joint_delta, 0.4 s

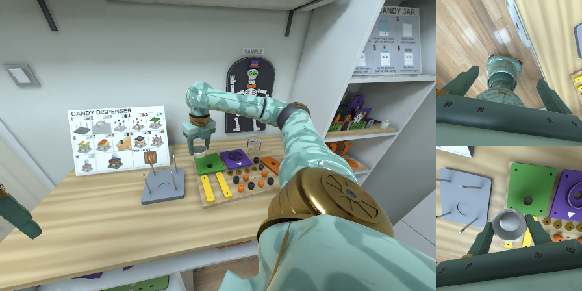R joints 116 82 -94 107 129 -116 87, 454 -457 163, 12 -4 -99, -39 -92 -1, 61. L joints 141 15 -101 98 161 -105 111, 412 18 285, 0 0 -100, 0 -100 0, 110. Torso joints 262. Base. Head -60 32. Camera 144 -77 479, 43 -73 -53, -86 -51 0

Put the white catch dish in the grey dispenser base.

R484401501482498551379497 L500500500501500500500500 B500500500
